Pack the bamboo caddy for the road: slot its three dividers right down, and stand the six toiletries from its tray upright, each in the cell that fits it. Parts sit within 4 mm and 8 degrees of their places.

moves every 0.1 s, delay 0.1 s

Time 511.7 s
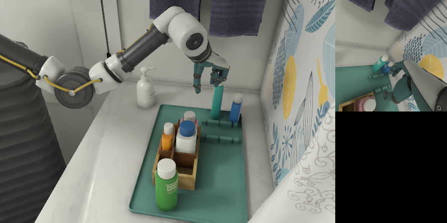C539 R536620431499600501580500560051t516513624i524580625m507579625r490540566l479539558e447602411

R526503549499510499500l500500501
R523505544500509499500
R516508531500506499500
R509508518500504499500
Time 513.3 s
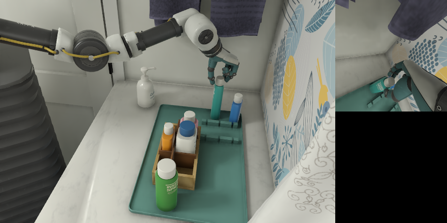C539 R548631452500600500588500547034t515521624i524570626m507570625r490540566l479539559e449593429

Rt500504500i500494500m500495500
R498498501t500504500i500494500m500495500
Rt500505500i500494500m500495500
Rt500505500i500494500m500495500
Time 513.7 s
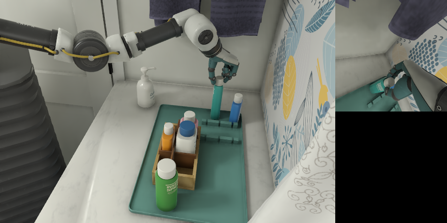C539 R548631452500600500588500547023t515526625i524563626m507564625r490540566l479539559e449593429

Rt500501500i500494500m500495500
Rt500504499i499498499m500499499
Rt501509497i499497498m499498498r500500498l500500498
Rt501515496i499497498m499497498r500500497l501500497
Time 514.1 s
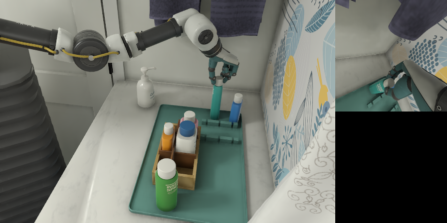C539 R548631452500600500588500547021t515526624i524562626m506563625r490540566l479539559e449593429

Rt501513497i499495498m500495498
Ri499493498r500500497l501501497
Rt501510498m500494498r500500497
Rl500500498
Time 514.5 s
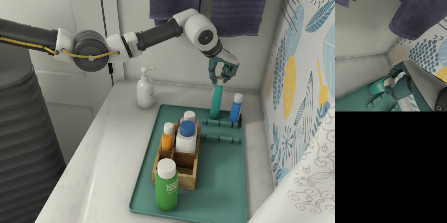C539 R548631452500600500588500547020t515528624i524562625m507563625r490540562l479540555e449593429

Ri499494498r500500497l500500498
hold
R498497500t501512497r500501497l500501498
hold
hold
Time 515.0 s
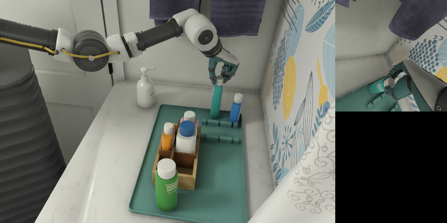C539 R548631452500600500588500547020t515527624i524561625m506562625r490541559l479540553e449593429

Rr500501498l500501499
hold
hold
R497491500
R497482500r499501499l500500499
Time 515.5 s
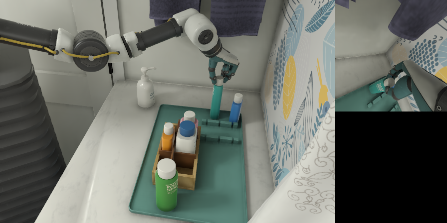C539 R548630452500600500588500547020t515527624i524561625m506562625r490542557l478541552e449593429

R497465500
R497452499
R494442497
R489439493499501500500
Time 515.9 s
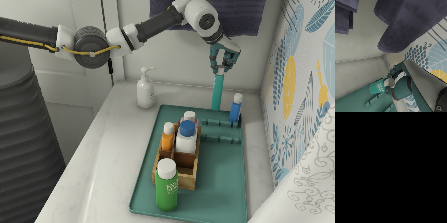C539 R547614451500600500588500547020t515527624i524561625m506562625r489543556l478541551e451589429

R482440488
R475445482500502500500
R467455475
R460467469500502501500
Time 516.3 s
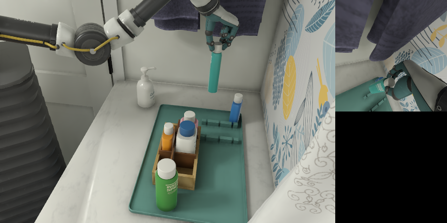C539 R539594445501600500589499545020t515527624i524561625m506562625r489543556l478541551e451588426

R454480464500503501500
R452491463500503501500
R451503461500503501500
R452512463500503501500
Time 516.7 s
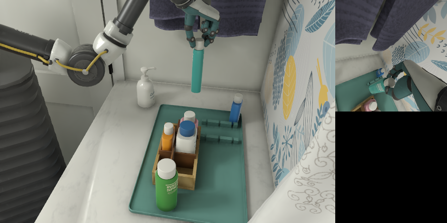C539 R522589430501600500591499541020t515527624i524561625m506562625r489543556l478541551e448600411

R457525467
R464535473500502501500
R475538482
R485534491
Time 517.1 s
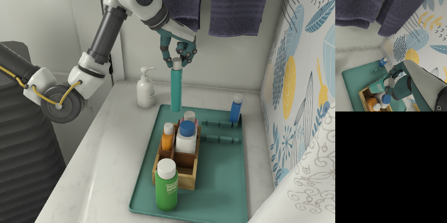C539 R508601419501600500592499538020t515527624i524561625m506562625r489543556l478541551e436611386

R494523498
R498513501
R499505502
R499501501
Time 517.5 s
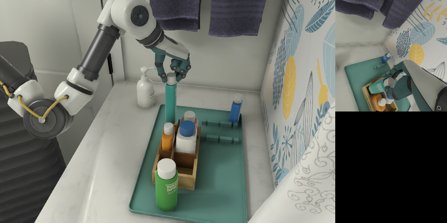C539 R507608418500600500592500539020t515527624i524561625m506562625r489543556l478541551e432613381

hold
hold
hold
hold
hold
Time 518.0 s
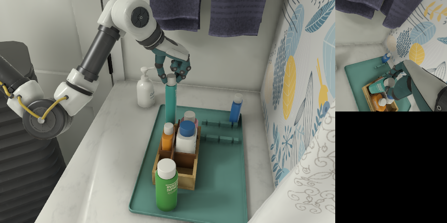C539 R507609418500600500592500539020t515527624i524561625m506562625r489543556l478541551e432613381

hold
R499498502
R500498502
hold
R499498501
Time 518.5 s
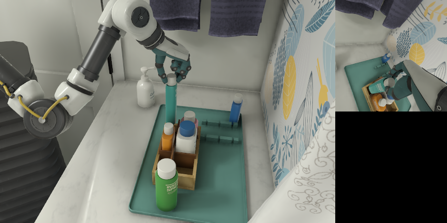C539 R507609418500600500592500539020t515527624i524561625m506562625r489543556l478541551e432613382

hold
hold
R499499501500501500500
R500500501499502500500
R500501502499502501500
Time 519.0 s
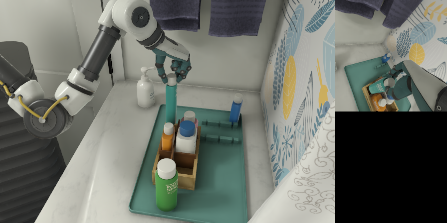C539 R507609418500600500592500538020t515527624i524561625m506562625r489543556l478541551e432613382

R500501502500502501500
R500505501
R499511500500501500500
R499515499
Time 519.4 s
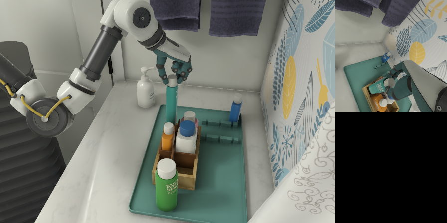C539 R508611419499600500593501536020t515527624i524561625m506562625r489543556l478541551e431615384

R499517499
R500518500
R499521501
R498523502
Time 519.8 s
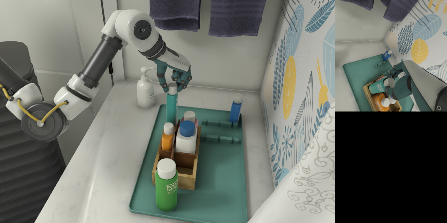C539 R508618418499600500593501536020t515527624i524561625m506562625r489543556l478541551e428618382

R497523502
R498518501
R499512501
R499506501
